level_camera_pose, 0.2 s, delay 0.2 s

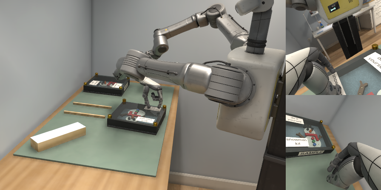R 48 515 1722, 0 100 0, -55 0 83, 5, tips 17 40 134, 25 61 135, 7 62 136, -11 43 72. L 89 563 1365, 10 96 -25, -95 17 27, 19, tips 15 -27 134, 17 -78 135, 7 -47 81, -11 -44 71. Base. Camera 635, 2 35 94, 100 -6 0
R512629681500600500445500583005t500500500i500500500m500500500r500500500 L522641591510596475405517527019t500500500i500500500m500500500r500500500 B500500500

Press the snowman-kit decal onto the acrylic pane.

L525640592510596475405517527030t498512501
